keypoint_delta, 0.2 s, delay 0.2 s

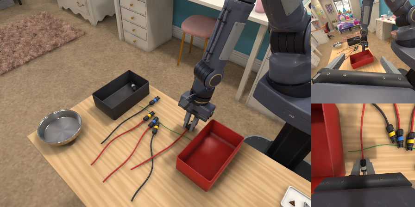R 114 636 494, -17 98 -13, -77 -5 64, 16. L 336 377 204, -53 31 79, 85 26 47, 110. Camera 657, -1 72 69, 100 1 0

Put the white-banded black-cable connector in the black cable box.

R500500500512501491489499510 L500500500500500500500500500
